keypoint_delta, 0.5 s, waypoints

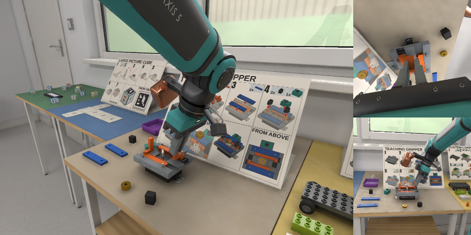R -3 256 463, -29 93 24, -64 0 -77, 13. Camera 351, 0 35 94, 100 1 0

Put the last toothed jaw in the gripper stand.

R500510501493499491509499511
